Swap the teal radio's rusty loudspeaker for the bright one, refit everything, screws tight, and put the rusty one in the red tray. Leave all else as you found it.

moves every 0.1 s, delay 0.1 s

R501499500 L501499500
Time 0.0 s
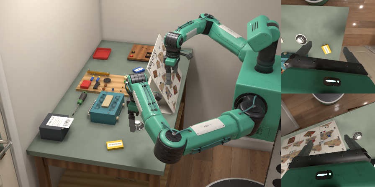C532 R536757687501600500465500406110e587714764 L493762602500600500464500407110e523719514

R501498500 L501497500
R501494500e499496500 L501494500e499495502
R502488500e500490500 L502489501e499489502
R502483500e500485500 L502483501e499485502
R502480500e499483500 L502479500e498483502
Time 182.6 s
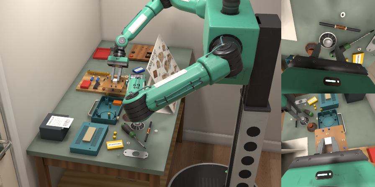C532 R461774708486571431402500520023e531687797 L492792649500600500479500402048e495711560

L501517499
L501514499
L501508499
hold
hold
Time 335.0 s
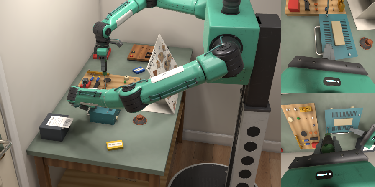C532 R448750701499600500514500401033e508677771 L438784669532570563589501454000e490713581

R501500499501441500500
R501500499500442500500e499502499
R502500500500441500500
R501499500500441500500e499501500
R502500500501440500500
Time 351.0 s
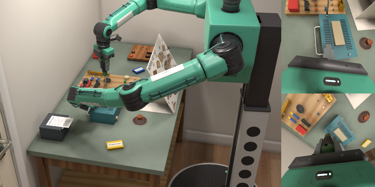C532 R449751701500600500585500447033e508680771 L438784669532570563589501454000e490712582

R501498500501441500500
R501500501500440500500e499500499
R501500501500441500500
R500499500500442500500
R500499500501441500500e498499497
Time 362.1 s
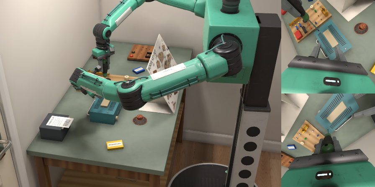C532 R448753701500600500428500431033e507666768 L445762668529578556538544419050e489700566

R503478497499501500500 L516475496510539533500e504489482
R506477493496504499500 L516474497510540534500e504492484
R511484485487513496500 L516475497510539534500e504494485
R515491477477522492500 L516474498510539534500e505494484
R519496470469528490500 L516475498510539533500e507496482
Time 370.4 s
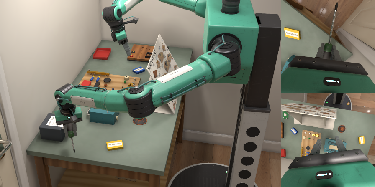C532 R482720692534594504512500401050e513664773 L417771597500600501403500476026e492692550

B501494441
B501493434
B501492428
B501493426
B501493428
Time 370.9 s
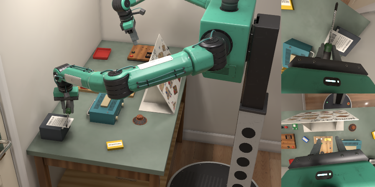C532 R494720725534594496489500401050e544664796 L409771647500600500400500499026e470692584

B501493433
B500494442
B500495452
B501496464
B501498480
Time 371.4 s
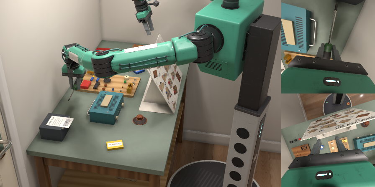C532 R512720751532594489467500406050e574664808 L412770693500600500402500521026e458692616

hold
hold
hold
hold
hold
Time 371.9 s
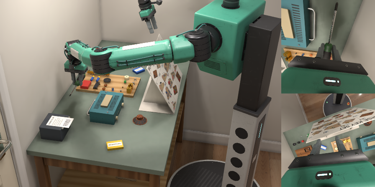C532 R514720752532594488465500406050e575664809 L412771697500600500403500523026e458692618

L502506501
L502516501
L503530500
L503539501
L503544501
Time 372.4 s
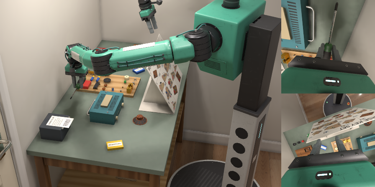C532 R514720753532594488465500406050e575664809 L413780698500600500403500523026e459698621

L503543501e506522518
L503535500
L502525500
L501516500
L502512500500500501522
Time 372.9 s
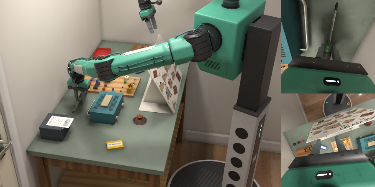C532 R514720753532594488465500406050e575664809 L413799698500600500403500523026e461707627

L502505500
L501501499
hold
hold
hold
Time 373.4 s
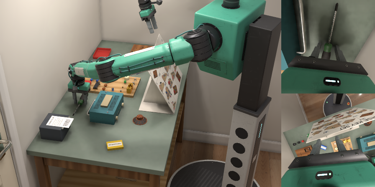C532 R514720753532594488465500406050e575664809 L413802698500600500403500523048e462708627

hold
hold
L502489500
L501479500
L501464500
L502453500e493476491
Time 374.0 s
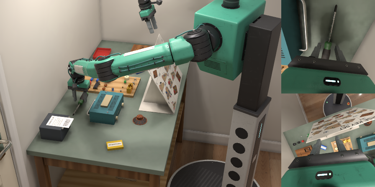C532 R514720753532594488465500406050e575664809 L413794699500600500403499523048e460704624

L504448498e493473488
L508448496e494475486
L518452491e496478479
L528457486e499480471
L535464482e501485469
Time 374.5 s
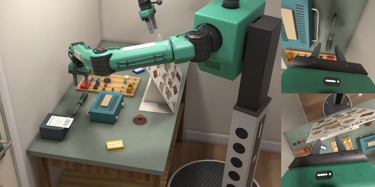C532 R514720753532594488465500406050e575664809 L420768695499600500403499523048e458690611

L536471481e503487469
L530478484e503491477
L520485490e502494487
L510493495
L504498499
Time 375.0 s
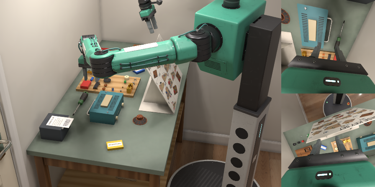C532 R514720753532594488465500406050e575664809 L433758688499600500403499523048e460685599

hold
hold
hold
B500499505
B500497514
B500494525
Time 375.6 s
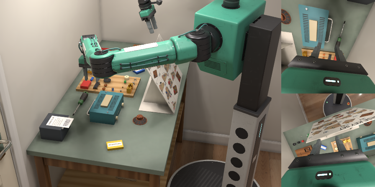C532 R513720752532594488466500406050e573664808 L433758686499600500402500522048e461685597

B500492535
B499490544
B499488553
B500485561
L502498500 B500484568
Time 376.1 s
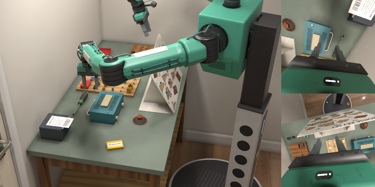C532 R503720740534594494481500402050e552664805 L434758663500600500400500506048e478685577

B500483572
B500483576
B500481581
B500482580
B500481581
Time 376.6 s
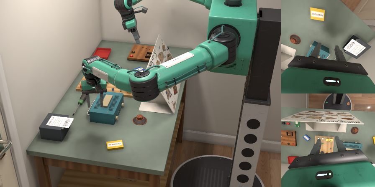C532 R491720716534594503509500400050e519664792 L446758623500600500402500478048e513685553

B500482580
B500482578
B500483573
B500485566
B500486560
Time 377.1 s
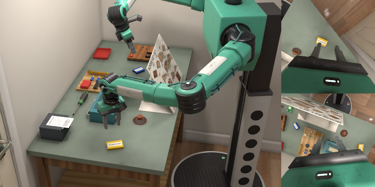C532 R485720689532594513537500407050e491664770 L469758587500600500413500452048e552685539

B499488555
B499490546
B500492536
B500494525
B500496515
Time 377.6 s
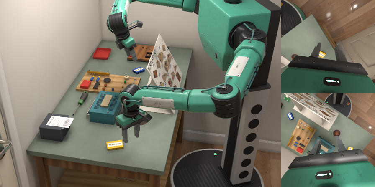C532 R486720673529594518553500415050e479664755 L488758569500600500422499437048e575685536

hold
hold
hold
hold
R502507500500500500503
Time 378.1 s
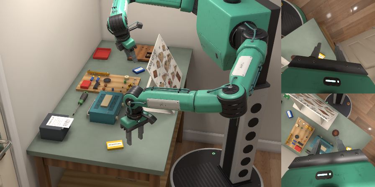C532 R486720671529594519554500416050e478664754 L490758568500600500423500436048e576685536

R502516498
R503528495
R504538493
R505545492
R505547492e498524487
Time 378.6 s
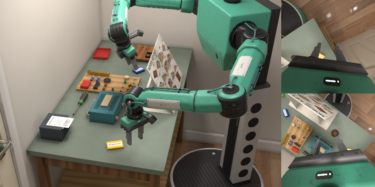C532 R487734668529594519554500416053e477673750 L490758568500600499423500436048e576685536

R505548492e499522485
R504547492 Le498501501
R505548491
R504547491499499501500
R506549492
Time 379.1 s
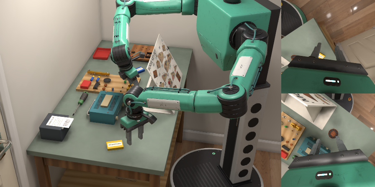C532 R490760663529594519554500416053e478686742 L490758568500600500423499436048e576685536

R504546492
R505545492
R504541493
R503532495
R503521497
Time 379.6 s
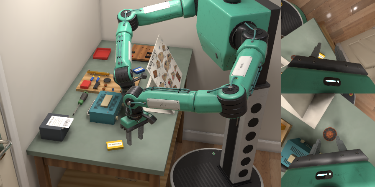C532 R492784659529594519555500417053e480700735 L490758568500600499423500436048e576685536

R502509499
hold
R500499501500500500500
hold
hold
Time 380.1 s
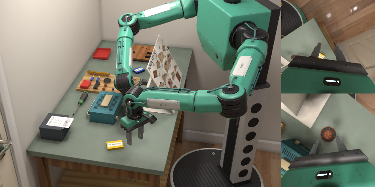C532 R492788658528594519555500417053e481702734 L490758568500600499423500436048e576685536

R503505503
R505512504
R506516505e502507498
R506517505
R506516505
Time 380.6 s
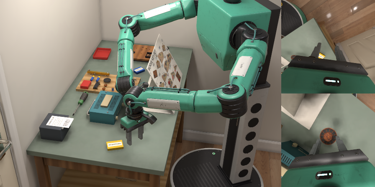C532 R494795659529594519555500417053e482704734 L490758568500600499423500436048e576685536

R506514505
R504508503
hold
R500499501
R500499501500500500460
R500499501500500500460
